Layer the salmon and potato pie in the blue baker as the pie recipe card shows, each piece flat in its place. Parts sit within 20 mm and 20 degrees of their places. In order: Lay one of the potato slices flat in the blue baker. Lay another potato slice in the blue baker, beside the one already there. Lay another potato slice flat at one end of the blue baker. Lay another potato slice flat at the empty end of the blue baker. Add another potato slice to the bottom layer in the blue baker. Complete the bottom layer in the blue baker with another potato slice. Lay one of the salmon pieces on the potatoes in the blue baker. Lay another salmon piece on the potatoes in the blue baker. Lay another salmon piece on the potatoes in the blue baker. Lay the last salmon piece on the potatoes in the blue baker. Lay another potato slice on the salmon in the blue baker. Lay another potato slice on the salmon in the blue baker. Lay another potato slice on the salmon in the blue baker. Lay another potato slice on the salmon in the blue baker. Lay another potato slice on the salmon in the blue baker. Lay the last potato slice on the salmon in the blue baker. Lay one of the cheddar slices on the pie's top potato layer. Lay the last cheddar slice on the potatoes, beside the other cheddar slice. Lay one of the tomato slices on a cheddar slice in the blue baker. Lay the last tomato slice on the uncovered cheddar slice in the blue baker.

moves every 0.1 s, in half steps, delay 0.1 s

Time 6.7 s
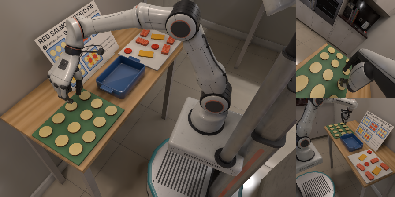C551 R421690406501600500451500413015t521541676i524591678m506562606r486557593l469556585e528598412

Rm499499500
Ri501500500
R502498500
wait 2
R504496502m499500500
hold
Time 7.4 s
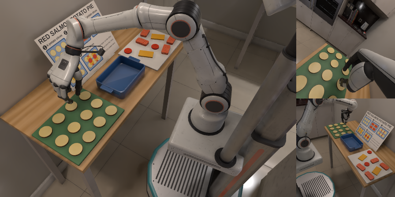C551 R420690406499600499451499413014t521541676i527592678m505562606r486557593l469556585e528598412

hold
Ri500501500
Ri501501500m499500500
R502502500
R502514500e500518500
R502532500m499500500e500536500
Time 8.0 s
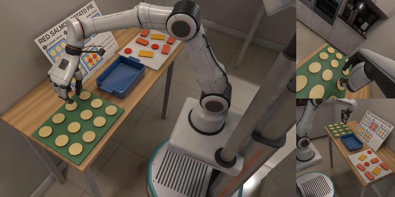C551 R420691406499600499451499413015t521541676i528592678m504562606r486557593l469556585e528598413

R504546500e500546500
R502548500e498544500
R502548502i500500501m499500500e498544500
R502542502e500542500
R504528500i501500500m499500500e504540500
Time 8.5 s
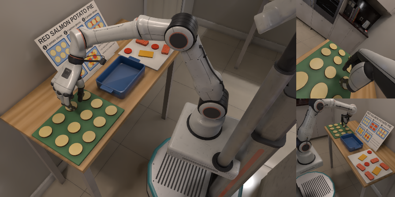C551 R420704406499600499451499413015t521541676i528593678m503562606r486557593l469556585e528609413

R504510500m499500500
hold
Rm499500500
Ri500501500m499500500
hold
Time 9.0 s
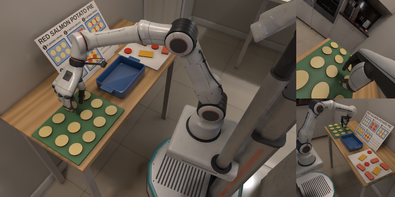C551 R421706406499600499451499413015t521541676i530592678m503562606r486557593l469556585e528614412

Rm498500500
Ri501500500
hold
hold
Ri499500500
hold
hold
Rr499500500
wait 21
Rr499500500
hold
hold
hold
hold
hold
hold
hold
Rr501500500
hold
Rr500500501
Rr499500500
hold
hold
Rr501500500
hold
Rr499500500
R502502500r499500500
R502506502
R502510502
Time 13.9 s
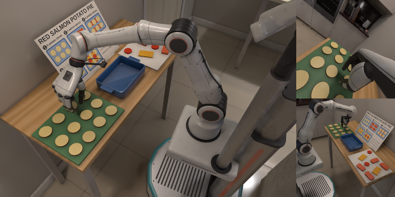C551 R421706406499600499451499413015t521541676i531592678m501561605r484557594l469556585e528614412

R502510502
R502510500
R502508500
R502508502
R502508502
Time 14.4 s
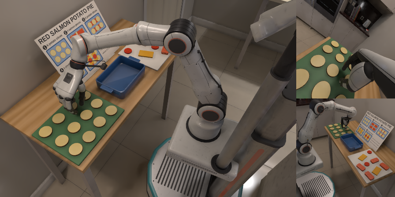C551 R420710406499600499451499413015t521541676i531592678m501561605r484557594l469556585e527614413

R502510502r501500500
R502510500
R502508500
R502508500
R502508500
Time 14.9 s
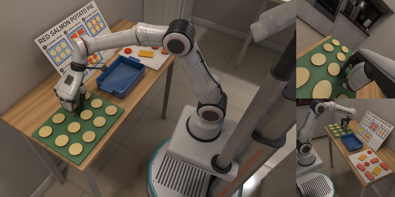C551 R420713406499600499451499413015t521541676i531592678m501561605r485557594l469556585e527615413

R502498500
hold
hold
Rt500500501
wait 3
R504498502
hold
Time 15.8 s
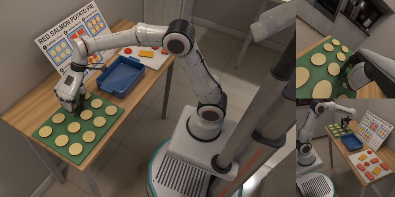C551 R420713406499600499451499413015t521541677i531592678m501561606r485557594l469556585e526615413

R502496500
hold
Rt500499499
Rt500500499
R500498502
R487498511
R468498521
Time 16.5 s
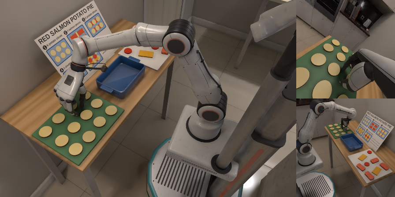C551 R420713406499600499451499413015t521541676i531592678m501561606r485557594l469556585e526615413

R445500533
R432500542
R439500538i498500500m501500500
R456500526i496506500m502500500
R479498512500500502500t500496500i495507500m503500500
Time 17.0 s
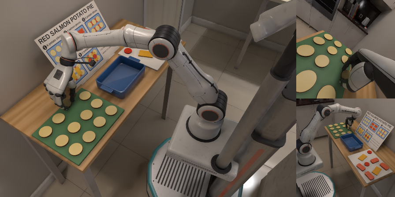C551 R406713415500600499451499413015t521541676i531593678m501561605r485557594l469556585e514625418

R496498504t500489501i495510500m503501500
Rt500485500i496510500
Ri497508500m502501500
Rt500493500r501500500
hold
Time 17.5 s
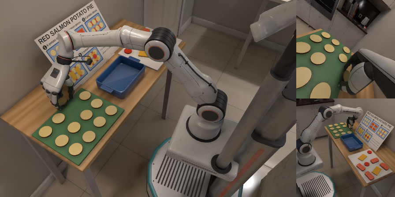C551 R403713416500600499451499413036t521527676i525607678m506562605r485557594l469556585e512627419

hold
Ri499500500
R498498502m501500500
R496498502
R494498505i498500500
R493498507m501500500
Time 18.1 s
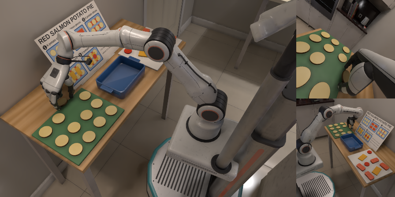C551 R402713416500600499451499413039t521524677i523608678m507562605r486557594l469556585e511628419

R487498509
R487498509
R487500509m501500501
R489502509
hold
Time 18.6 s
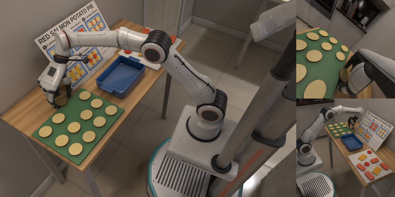C551 R399713418500600499451499413040t521524677i522609678m508562605r486557594l469556585e508632421

hold
R502496500
hold
hold
R502502502
R500506502
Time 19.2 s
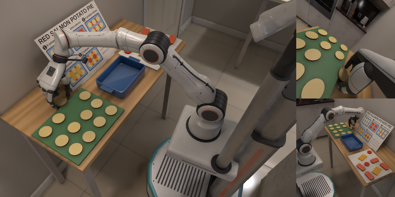C551 R398713419500600499451499413039t521524677i521609678m509562606r486557594l469556585e507633421

R500508502
R502506500
R504506500
R502508500
R502508502
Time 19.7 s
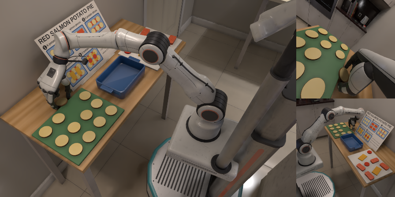C551 R398716419500600499451499413039t521524677i521609678m509562606r486557594l469556585e507633421

R502498500
hold
hold
R502498502
hold
hold
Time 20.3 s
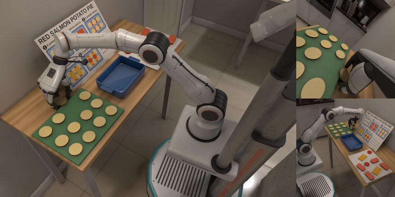C551 R397716419500600499451499413039t521525677i521609678m509562606r486557594l469556585e506633421

Rt500503500i500497500
Rt500506500i500495500
Ri500495500
Rt500506500i500495500
Rt500502500i500497500m500500499
Rt500505499i500495499m500500496r500500497l501500498
Ri500494499m500499495r500500496l501501496
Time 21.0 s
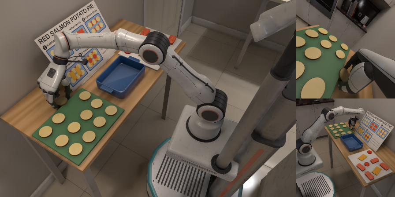C551 R397716419500600499451499413033t521529677i521605679m509562606r486557594l469556585e506633421

R502490502m500500495r500500496
R502480502m500500496r500500496l500501496
R506462499m500501497r500501497
R510450495m500500498r500501497
R513444493m500500498
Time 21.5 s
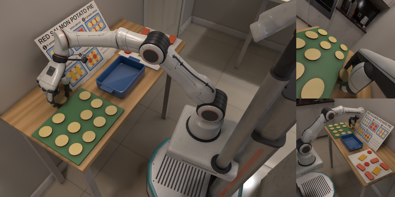C551 R398712419500600499451499413032t521529677i521603678m509562599r486557588l469557579e507633421

R517454490
R515472493
hold
Rl501500499
hold
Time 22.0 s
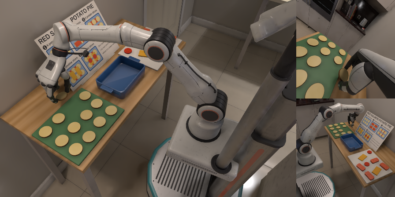C551 R401703417499600499451499413031t521529677i521603678m509562597r486558587l469557578e511628420

hold
R519494514
R541490530502500504500
R569484552503500506500
R590480568505498508500
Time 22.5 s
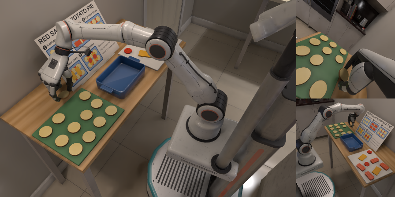C551 R404702421498600499451499413031t521530677i521603678m509562597r486558586l470557578e514625420

R601480579505498508500
R606478581505500508500
R606480581505500506500
R606480581506498503500
R608482583506498503500
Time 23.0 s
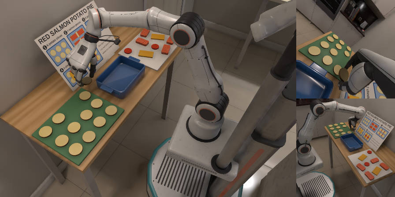C551 R430697441489599504451498413031t521530677i521603678m509562597r486558586l470557578e536612421

R606488581507498505500
R597510574506498503500
R584534565504498502500
R556560543502500500500
R530578521502500498500
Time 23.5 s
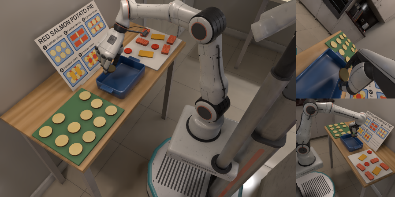C551 R455698462481598508453498412031t521530677i521603678m509562597r486558586l470557578e550607421

R511572507
R504548502r499501500
R502522500502500500500t501502500i501498500m500500502r500500501l500500502
R502506498t500498500i500502500m500500506r500500503
Rt500496500i500505500m500500508r500499507l500499502
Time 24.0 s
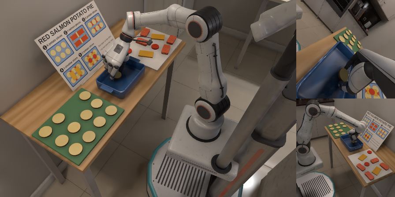C551 R459714465482598509453499412032t521529677i521603678m509562597r486558586l470557578e548608425

Rt500496500i500505500l500500502
R502498500t500497500r500500503l500500502
Ri500501500r500500502l500500502
Rr500500501l500500502
Rl501500502
Rl501500502
